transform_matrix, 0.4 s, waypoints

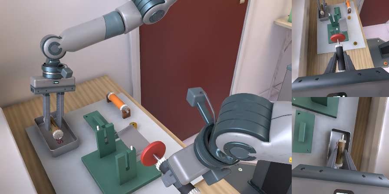R 744 -392 824, 26 22 -94, 96 3 27, 27. L 606 76 961, 2 -49 -87, -100 -3 0, 27. Base. Camera 853 365 1428, -43 -69 -58, -84 53 -1
right matrix: -0.087 0.962 0.258 0.744 0.975 0.029 0.221 -0.392 0.205 0.271 -0.940 0.824; gripper: 0.027
left matrix: 0.027 -0.999 0.019 0.606 -0.872 -0.033 -0.489 0.076 0.489 -0.004 -0.872 0.961; gripper: 0.027
base: 0.000 0.000 0.000

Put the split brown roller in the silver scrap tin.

right matrix: -0.089 0.962 0.260 0.743 0.975 0.030 0.220 -0.391 0.203 0.273 -0.940 0.798; gripper: 0.000
left matrix: 0.027 -0.999 0.019 0.606 -0.871 -0.033 -0.491 0.076 0.491 -0.004 -0.871 0.962; gripper: 0.000
